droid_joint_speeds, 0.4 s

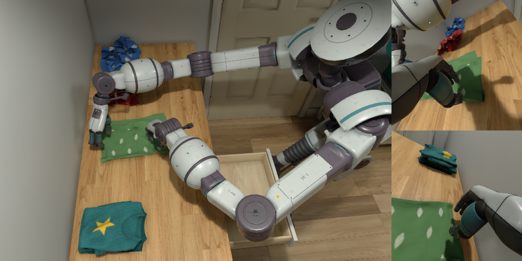R joints 94 22 -49 48 79 -71 -47, 971 -168 868, -1 0 -100, 51 86 0, 48, tips 21 24 154, 30 92 155, 6 92 154. L joints 105 28 -88 95 76 -49 2, 733 -104 871, 1 -1 -100, -41 91 -1, 36, tips 22 -31 152, 30 -87 154, 6 -90 154. Torso joints 424. Base. Camera 801 720 2019, -17 -59 -79, -98 20 5

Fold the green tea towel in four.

[0.12, -0.29, 0.01, -0.46, 0.11, -0.16, -0.59, 0.59, 0.000, 0.000, 0.000, 0.000, 0.000, 0.000, 0.000, 0.000, 0.000, -0.07, 0.00, 0.06, -0.05, 0.46, -0.10, -0.86, 0.60, 0.000, 0.000, 0.000, 0.000, 0.000, -0.004, 0.000, 0.000, 0.000, 0.000, 0.000, 0.000, 0.000]
